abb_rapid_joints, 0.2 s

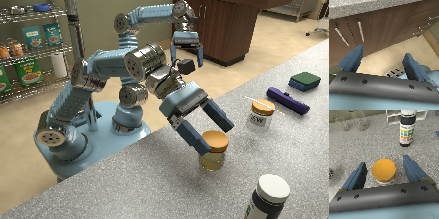R joints -56 49 -79 47 42 50 169, 721 -52 992, 87 12 -47, 13 -99 0, 84. L joints 13 -30 5 104 20 70 131, 352 259 941, 60 -45 -66, -56 -83 5, 94. Torso joints 243. Camera 923 -387 1312, -60 56 -57, 67 74 3
T_ROB_R: MoveAbsJ [-55.7,49.4,-79.4,46.7,42.0,49.8,168.9], vmax, fine, tool0;
T_ROB_R: g_MoveTo 84.0;
T_ROB_L: MoveAbsJ [13.0,-30.2,4.7,104.4,20.0,70.2,131.1], vmax, fine, tool0;
T_ROB_L: g_MoveTo 94.0;
Set_torso [242.6];

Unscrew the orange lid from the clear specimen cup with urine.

T_ROB_R: MoveAbsJ [-55.5,49.5,-79.4,46.3,42.0,50.1,169.0], vmax, fine, tool0;
T_ROB_R: g_MoveTo 44.0;
